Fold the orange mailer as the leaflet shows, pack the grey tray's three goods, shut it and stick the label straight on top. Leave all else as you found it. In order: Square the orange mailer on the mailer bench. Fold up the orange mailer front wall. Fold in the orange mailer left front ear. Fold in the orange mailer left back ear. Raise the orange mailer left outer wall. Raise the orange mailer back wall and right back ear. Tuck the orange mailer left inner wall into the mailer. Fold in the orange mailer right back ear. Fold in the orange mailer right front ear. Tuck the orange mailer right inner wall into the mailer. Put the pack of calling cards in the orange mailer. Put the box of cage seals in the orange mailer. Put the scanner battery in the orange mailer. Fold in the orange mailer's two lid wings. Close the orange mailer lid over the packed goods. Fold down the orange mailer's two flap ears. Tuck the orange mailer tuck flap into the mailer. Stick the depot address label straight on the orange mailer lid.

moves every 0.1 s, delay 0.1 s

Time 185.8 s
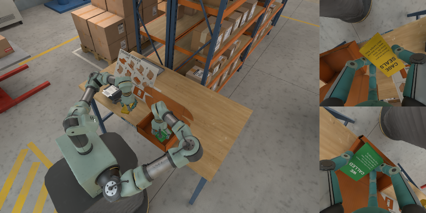C550 R501751403500600500411500546043t500442646i500512645m485509643e533684343 L452748450500600500414500550043t500556646i499489645m482489643e396714484

R501537533
R502546518501498500500
R501552508
R501549501
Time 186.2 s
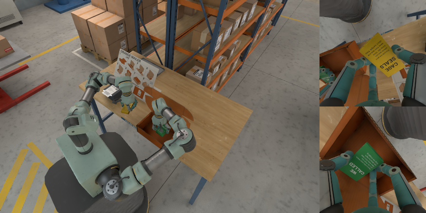C550 R502763419500600499408501539043t500442646i500512645m485509643e529692356 L452748450500600500414500550043t500556646i499489645m482489643e396714484

R500541499
R500529498
R499520498
R499510498
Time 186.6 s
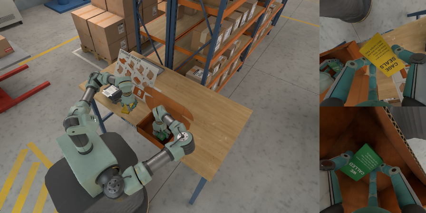C550 R502782420500600499408500538043t500442646i500512645m485509643e531703359 L452748450500600500414500550043t500556646i499489645m482489643e396714484

hold
R500499499
hold
hold
hold
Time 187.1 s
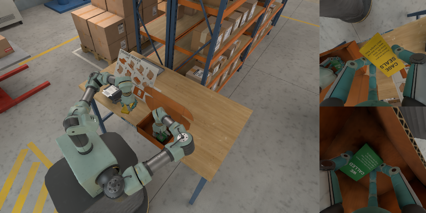C550 R502785420500600499408500538043t500442646i500512645m485509643e531705359 L452748450500600500414500550043t500556646i499489645m482489643e396714484

hold
Rt500492499i503502500m494503503
Rt500491499
Rt500491498m494503502
R500499498t500495499i504500500m495503501
Rt500499501i505497500m495503501
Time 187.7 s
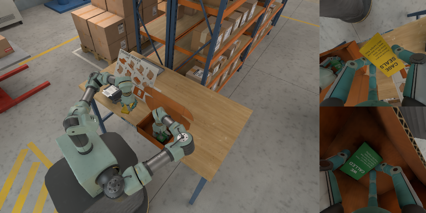C550 R502785420500600500408500538052t500435646i502513644m480512645e531705359 L452748450500600500414500550043t500556646i499489645m482489643e396714484

Rt500502502i505497500m495503501
Rt500501501i505497500m495503501
Rt500500501i505498500m495503501
Rt500499500i504499500m495502500
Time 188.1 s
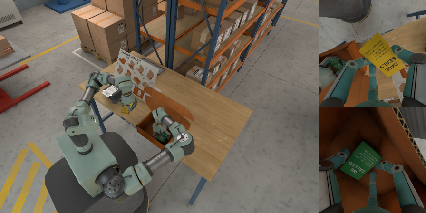C550 R502785420500600500408500538058t500433646i508510644m474515646e531705359 L452748450500600500414500550043t500556646i499489645m482489643e396714484

Ri504500500m495502500
Ri503502500m496502500
Ri504501500
Ri505501501m499501500
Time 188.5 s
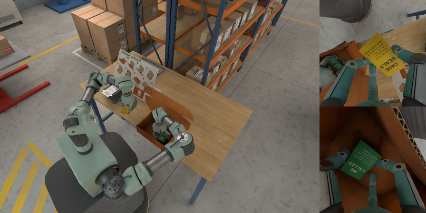C550 R502785420500600499408500538064t500432646i512509644m469518647e531705359 L452748450500600500414500550043t500556646i499489645m482489643e396714484

R500496499i505501501
R500484499i505502501
R499469499i505502501
R498453497i505502501
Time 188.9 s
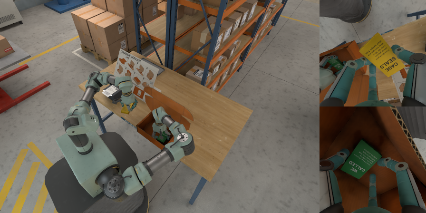C550 R502784420500600499408500538068t500432646i517511645m468519647e531704359 L452748450500600500414500550043t500556646i499489645m482489643e396714484

R498443494i505502501 L502499496500501500500
R501443484500499500500i505502500 L518501488500505500500
R506449474500497500500i504503500 L535505477500510500500
R512461465500491500500i504503500 L548507470501514500500
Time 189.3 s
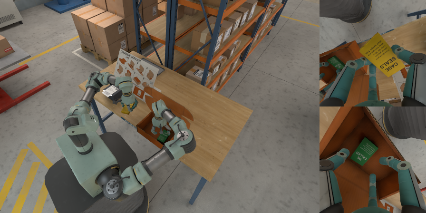C550 R502765418500600500407500538073t500432646i524513646m468519647e530692355 L454749449500600500415500552043t500556646i499489645m482489643e398714484

R516470460500484500500i505503500 L552508468501515500500
R517480457500479500500i505503500 L551507469500515500500
R518485455500478500500i505503500 L549507469500515500500
R518489455500478500500 L549510470500513500500
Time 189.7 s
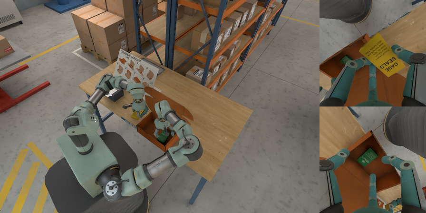C550 R507753404500600500402500522077t500432646i529517646m468519647e534684340 L472752438500600500425500567043t500556646i499489645m482489643e419714478

R519489454499478500500 L548514472500511499500
R519489454499478500500 L541523478500507499500
R519489454499478500500 L532533485
R518490455500478500500 L519544493
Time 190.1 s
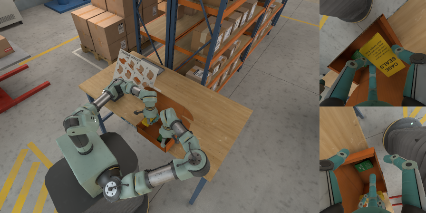C550 R514749388500600500400500493080t500432646i532519646m468519647e538682322 L489758428500600500436500577043t500556646i499489645m482489643e436716469

R518489456500478500500e499496451 L508551499
R518489455499479500500 L501549501
R518489455499479500500 L498542501
R518489455499478500500 L498530500
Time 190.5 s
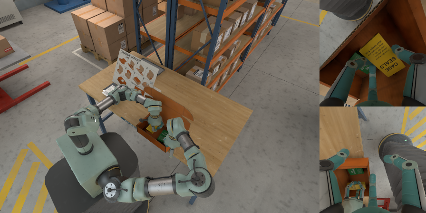C550 R521746371500600500406500466080t500432646i532519646m468519647e538680302 L495775426500600500436500577043t500556646i499489645m482489643e439728466

R517490458500479499500 L499520500
R511493471500485499500 L499510500
hold
R500498498
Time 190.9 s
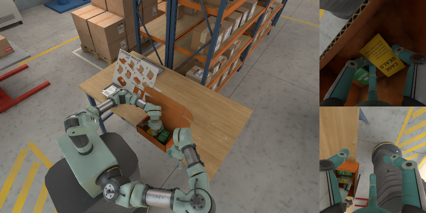C550 R527743357500600501416500445080t500432646i532519646m468519647e535682285 L495784426500600500436500577043t500556646i499489645m482489643e438734466

R499498502499500500500
hold
hold
hold
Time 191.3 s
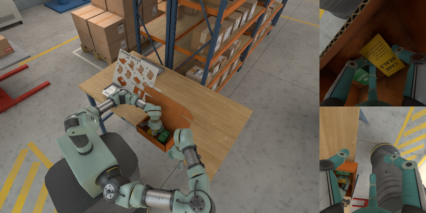C550 R528742355500600500418500442080t500432646i532519646m468519647e535682285 L495785426500600500436500577043t500556646i499489645m482489643e438734466

hold
hold
R498498501
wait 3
Lt500507499i503498500m494497502
Lt500509499
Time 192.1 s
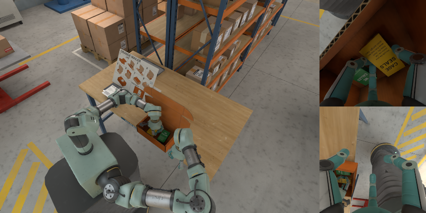C550 R528742355500600500418500443080t500432646i532519646m468519647e535682285 L495785426500600500436500577043t500556646i499489645m482489643e438734466

Lt500509499m494497502
Lt500507499i503499500m494496502
Lt500502501i505503501m494496502
Li505503500m494497501
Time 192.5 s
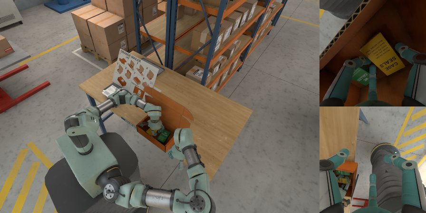C550 R528742355500600500418500443080t500432646i532519646m468519647e535682285 L495785426500600500436500577056t500566645i502487644m475486645e437734466

Lt500498501i505503500m495497500
Li505502500m496498500
Li504501500
Li504500500
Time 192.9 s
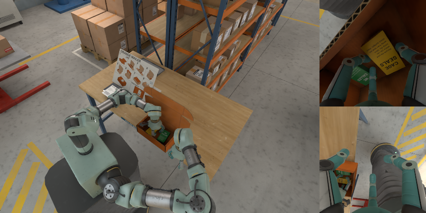C550 R528742355500600500418500443080t500432646i532519646m468519647e535682285 L495785426500600500436500577060t500566646i508491645m469482646e437734466

hold
Li503499499
Li504499500
Li504499500
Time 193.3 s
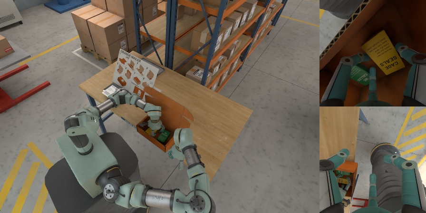C550 R528742355500600500418500443080t500432646i532519646m468519647e535682285 L495785426500600500436500577062t500566646i512491644m468481646e437734466

Li505499501
L498499500i505498501
L498499501i505498501
Li505498501
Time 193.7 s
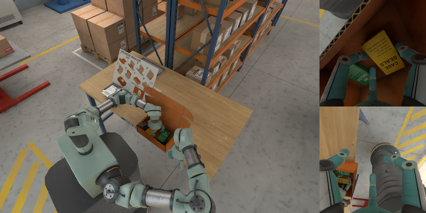C550 R528742355500600500418500443080t500432646i532519646m468519647e535682285 L495785426500600500436500577066t500566646i517490645m468481646e437734466

Li505498501
Li505497501
Li505497500
Li504497500
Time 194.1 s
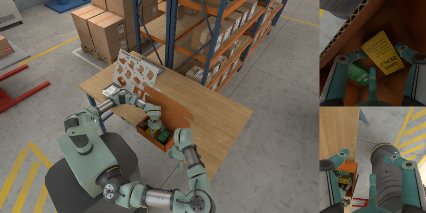C550 R528742355500600500418500443080t500432646i532519646m468519647e535682285 L495785426500600500436500577070t500566646i523487646m468481646e437734466

R498498496500504500500 L498491500i505497500
R498498488500512500500 L498477500i505497501
R498498481500519500500 L498459499i505497500
R498499477500522500500 L497445497i504498500
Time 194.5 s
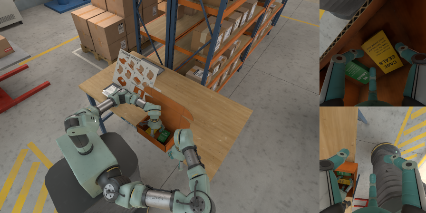C550 R528742354500600500415500447080t500432646i532519646m468519647e535682284 L494782426500600500436500577074t500566646i528484646m468481646e437732467

R497499476500523499500 L489440498
R497499476500523500500 L476444502e491467508
R497498477500523500500 L461456509
R498498478500522500500 L449470515500501500500
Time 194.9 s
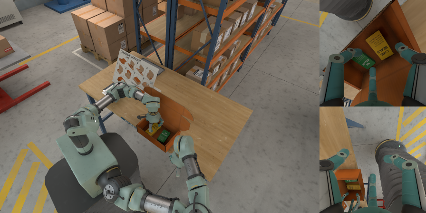C550 R527742346500600500405500470080t500432646i532519646m468519647e533686275 L492764426500600500436500577077t500566646i532482646m468481646e437719468

R498498478499522500500e493506481 L442481519500504500500
R498499478499522500500 L438488521500509501500
R498499477499523500500 L437492521500512501500
R498499477500523500500 L437493521500513501500
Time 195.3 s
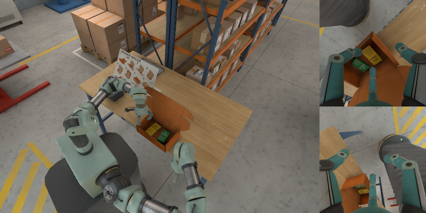C550 R527742337500600500400500502080t500432646i532519646m468519647e530689267 L471753433501600500440500580077t500566646i532482646m468481646e421715477

R498498477500523500500 L437493521500513501500
R498498477500522499500 L437493521500513501500
R497499477499522499500 L437493521500513501500
R498499477499522500500 L437493521500513501500
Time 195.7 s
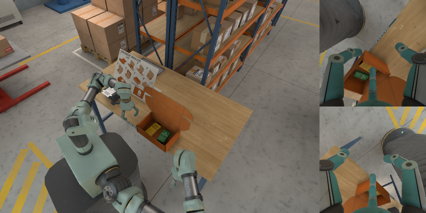C550 R526742328500600500405500531080t500432646i532519646m468519647e527695259 L449751441501600501455500589077t500566646i532482646m468481646e397713484

R498499477500523500500 L437493521500513500500
R498499477500523500500 L438493521500513500500
R498499482500518500500 L438493520500513501500
R499498490500510500500 L437493520500513501500
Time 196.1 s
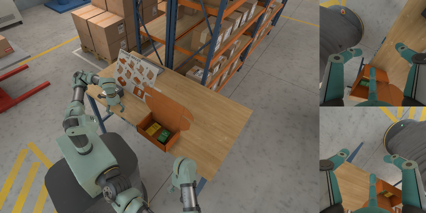C550 R526742320500600500418500557080t500432646i532519646m468519647e523702252 L426749449501600500470500595077t500566646i532482646m468481646e368711483

L437494521500513501500
L437494521500513500500
R499499500 L438493521500513501500
L438493521500513501500
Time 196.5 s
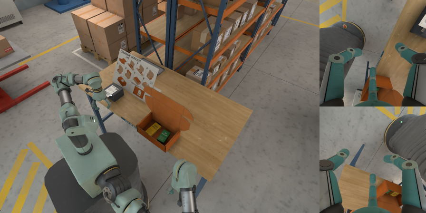C550 R526742317500600501423500564080t500432646i532519646m468519647e522704250 L403747457501600500486500599077t500566646i532482646m468481646e338712472

L450494516500511501500
L470496509
hold
hold
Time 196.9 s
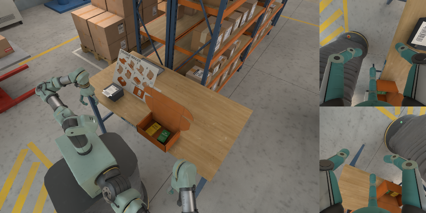C550 R525742317500600500423500564080t500432646i532519646m468519647e522704250 L384745464501600499499501600077t500566646i532482646m468481646e321715459

L501499499501501500500
hold
hold
L499499499
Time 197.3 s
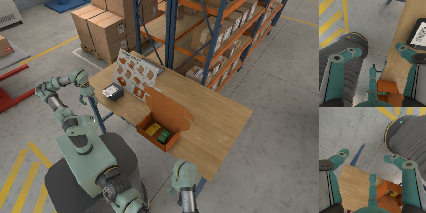C550 R526742318500600500423500564080t500432646i532519646m468519647e522704250 L384745464500600500500500600077t500566646i532482646m468481646e320715459

hold
R500499499
R500500498 L501500499
R500500498
L500499499
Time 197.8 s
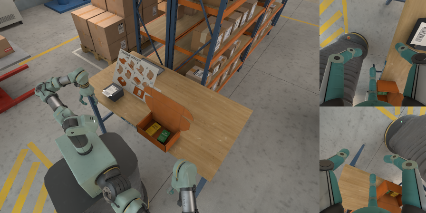C550 R526742317500600500423500564080t500432646i532519646m468519647e522704250 L384745464500600500500500600077t500566646i532482646m468481646e320715459

hold
hold
hold
B499503499
B497508497
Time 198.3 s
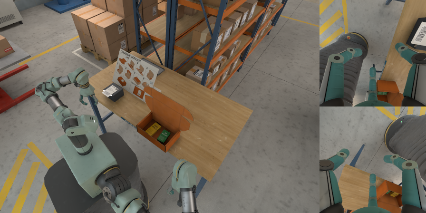C550 R526742317500600500423500564080t500432646i532519646m468519647e522704250 L385745464500600500500500600077t500566646i532482646m468481646e321715459

B496512496
B495516495
B493520493
B491525491
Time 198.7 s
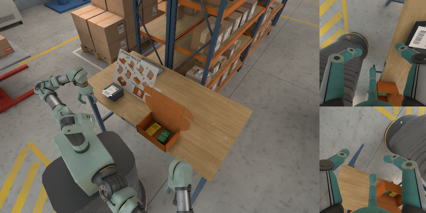C550 R520742319500600500424500565080t500432646i532519646m468519647e517704251 L381745467500600500502500600077t500566646i532482646m468481646e318715462

B490528490
R498498500 B489532489
B488535488
B487539487
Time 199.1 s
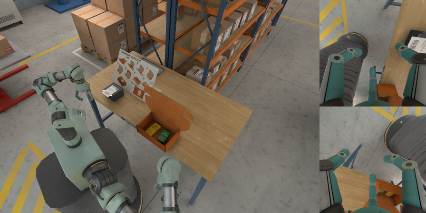C550 R508742322500600500426500568080t500432646i532519646m468519647e503704255 L374745475500600500505500600077t500566646i532482646m468481646e310715472

B486543486
B484546484
L498500501 B483549483
B482552482
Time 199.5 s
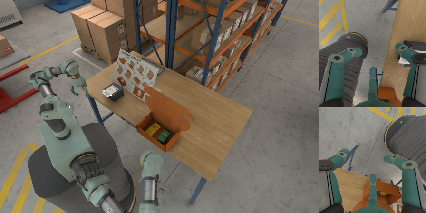C550 R490742328500600500429500571080t500432646i532519646m468519647e483704261 L363745487500600500509500600077t500566646i532482646m468481646e300715486

B482555482
B481558481
B480560480
B479562478
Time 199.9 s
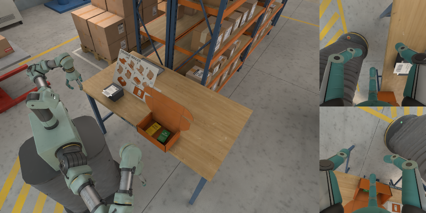C550 R471742336500600500433500574080t500432646i532519646m468519647e457704271 L351745501500600500514500599077t500566646i532482646m468481646e287715505

B479564478
B478567477
B478568477
B477569477
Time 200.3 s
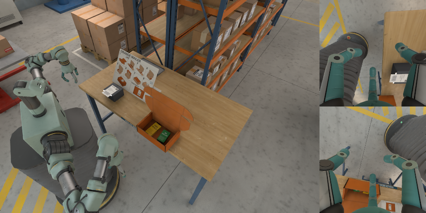C550 R442742349500600500439500579080t500432646i532519646m468519647e428704283 L335745523500600500522500598077t500566646i532482646m468481646e273715529

B477570476
B476572475
B476572475
B476572476
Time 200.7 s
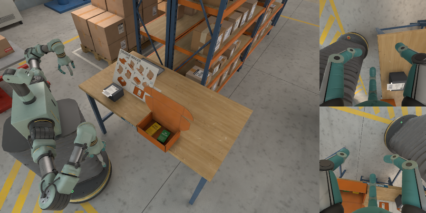C550 R415742365500600500445500583080t500432646i532519646m468519647e396704299 L321745545500600500529500596077t500566646i532482646m468481646e260715555

B476573476
B476573475
B477572475
B477572476
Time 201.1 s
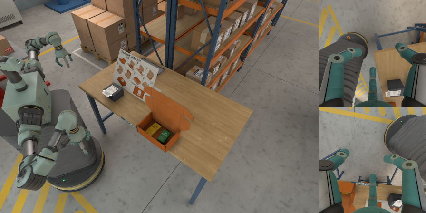C550 R392742380500600500450500587080t500432646i532519646m468519647e365704319 L310745566500600500535500594077t500566646i532482646m468481646e248715584

B477571476
B477570476
B477569476
B477568477
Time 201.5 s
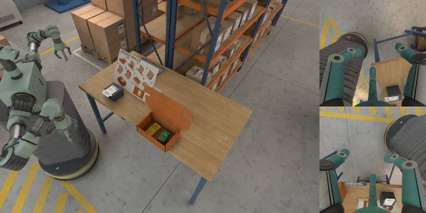C550 R367742399500600500456500590080t500432646i532519646m468519647e336704340 L299745591500600500541500591077t500566646i532482646m468481646e239715613

B478566478
B479563479
B480561479
B480559479
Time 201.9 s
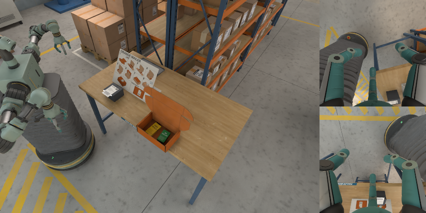C550 R343742421500600500463500593080t500432646i532519646m468519647e311704361 L289745617500600500548500588077t500566646i532482646m468481646e232715640

B481557480
B482554482
B483552483
B484549484
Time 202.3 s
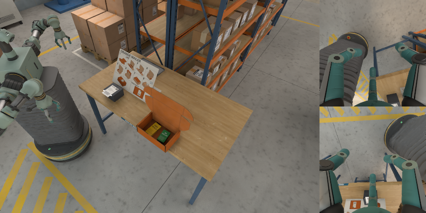C550 R326742438500600500469500595080t500432646i532519646m468519647e290704381 L284745637500600500553500585077t500566646i532482646m468481646e228715664

B485545484
B486541486
B487538487
B488534488
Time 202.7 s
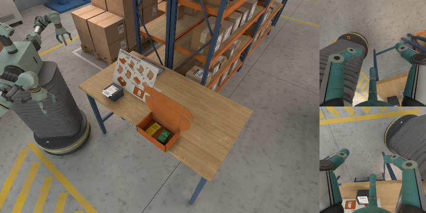C550 R315742451500600500473500596080t500432646i532519646m468519647e274704397 L281745652500600500557500582077t500566646i532482646m468481646e225715683

B489531489
B491527491
B492523492
B493519494
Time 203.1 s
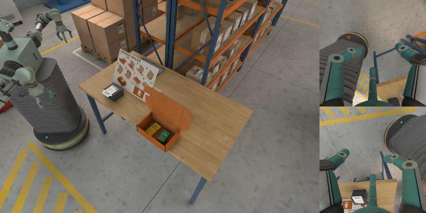C550 R306742462500600500476500597080t500432646i532519646m468519647e263704409 L278745663500600500559500581077t500566646i532482646m468481646e224715697

B495515495
B497511496
B498506497
B499503499
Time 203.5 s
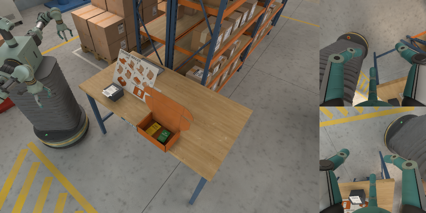C550 R301742467500600500478500597080t500432646i532519646m468519647e258704416 L277745669500600500561500580077t500566646i532482646m468481646e224715703

hold
hold
hold
hold
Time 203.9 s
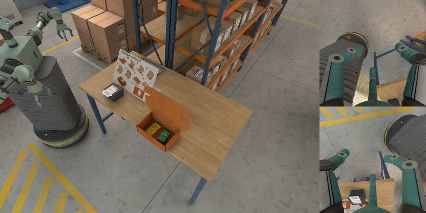C550 R301742467500600500478500597080t500432646i532519646m468519647e258704416 L277745669500600500561500580077t500566646i532482646m468481646e223715704

hold
B501502500
B504506499
B508510499
B511515498
B513519498
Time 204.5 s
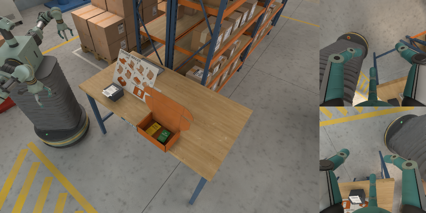C550 R302742469501600501478500598080t500432646i532519646m468519647e259704418 L279745671501600500561499579077t500566646i532482646m468481646e225715707

B516523497
B519527497
B522531496
B524534496
